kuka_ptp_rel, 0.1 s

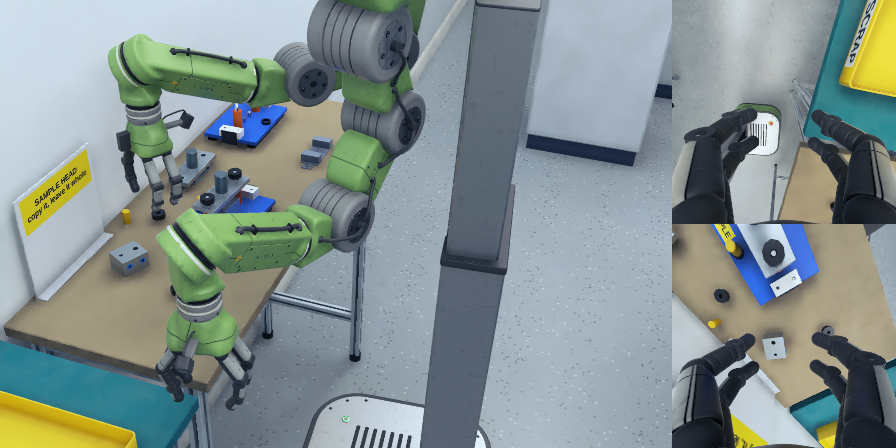R joints -39 11 57 43 57 -143 -47, 470 118 1039, 0 0 -100, -79 62 0, 62, tips 19 -39 146, 18 39 146, -18 39 147, -18 -39 147. L joints 65 -25 55 86 111 158 -130, 223 505 986, 0 0 -100, 100 6 0, 60, tips 18 38 147, 18 -38 147, -18 -38 147, -18 38 147. Torso joints 827. Base. Camera -123 1251 1836, 18 -80 -57, -97 -23 2

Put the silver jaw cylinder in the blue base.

R: PTP_REL {A1 -0.01, A2 2.84, A3 -4.17, A4 -0.16, A5 -2.18, A6 3.00, A7 -3.18}
R: GRIP(62.7)
L: PTP_REL {A1 -0.05, A2 0.18, A3 -0.12, A4 -0.12, A5 0.02, A6 -0.04, A7 0.08}
L: GRIP(60.3)
